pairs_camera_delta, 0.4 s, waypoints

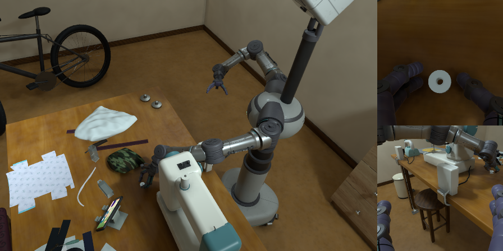R 145 -171 1400, -13 75 -64, -99 -14 3, 83, tips 0 -50 96, 8 49 97, -8 49 97. L -203 252 1197, -56 81 18, -52 -51 69, 29, tips 0 20 96, 8 -20 97, -8 -20 97. Camera 1060, 5 -70 -72

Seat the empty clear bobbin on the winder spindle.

R: position x=+0 y=+0 z=+0 | L: position x=+0 y=+3 z=+2 grip=-8 thumb thumb_x=+0 thumb_y=-7 thumb_z=-1 index index_x=+0 index_y=+5 index_z=-1 middle middle_x=+0 middle_y=+5 middle_z=-1
